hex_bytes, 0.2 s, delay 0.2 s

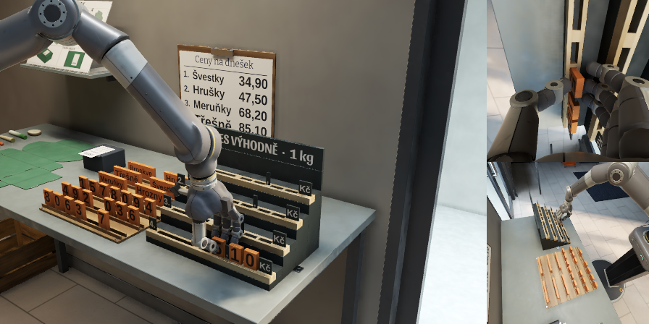R -68 594 1045, 11 98 16, 57 -20 80, 19, tips 0 -6 173, 30 37 178, 0 36 178, -30 37 178. Camera 1517, 0 34 94, 100 0 0

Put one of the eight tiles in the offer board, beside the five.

85D82273B7FE7F37FEDEB800800800800800800800800800800800800
